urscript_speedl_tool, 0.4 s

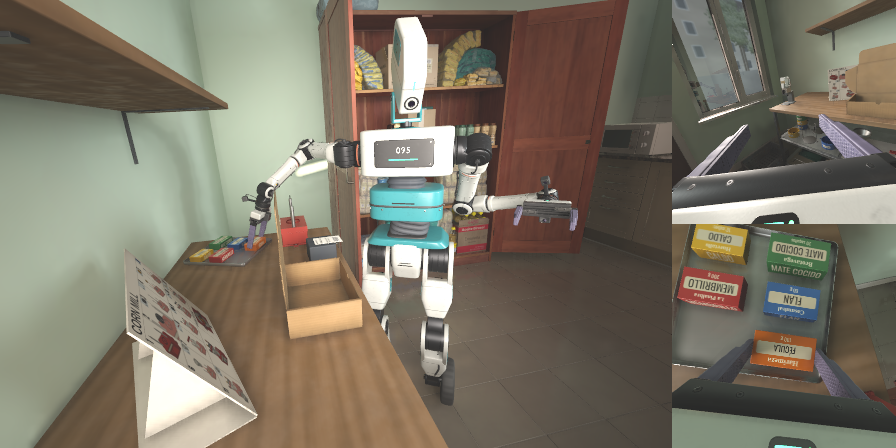R -413 485 1347, -32 94 7, 20 0 98, 109. L 604 304 862, -59 7 -81, -81 3 59, 128. Base. Camera 1296, -2 30 95, 100 6 0

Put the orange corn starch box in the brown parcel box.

speedl(in_tool([0.019, -0.005, -0.095, 0.00, 0.00, 0.00]), a=5) # right
rq_move(43) # right
speedl(in_tool([0.000, 0.000, 0.000, 0.00, 0.00, 0.00]), a=5) # left
rq_move(0) # left
set_base([0.000, 0.000, 0.000])
